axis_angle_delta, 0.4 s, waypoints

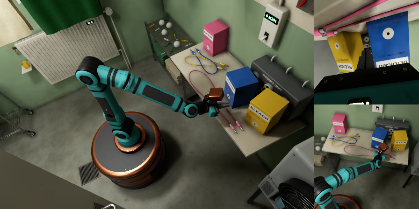R 745 -168 892, 96 4 -26, -4 100 0, 2. Base. Camera 434 -787 1888, -6 59 -80, 97 -15 -19

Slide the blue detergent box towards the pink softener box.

position: 6.6 -0.2 -0.2; rotation: 0.02 0.19 0.98 0.5; gripper: 0.6
